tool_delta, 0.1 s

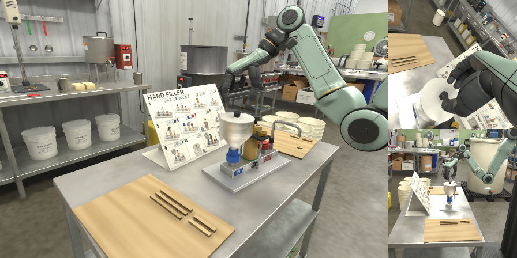R 148 161 680, 0 100 -1, -98 0 18, 38, tips 19 28 149, 30 86 150, 8 85 150, -13 51 74. Base. Camera 437, 1 36 93, 100 -3 0

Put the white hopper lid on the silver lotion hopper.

R500500485500500500518t500490499i500510500m500510499r500499504
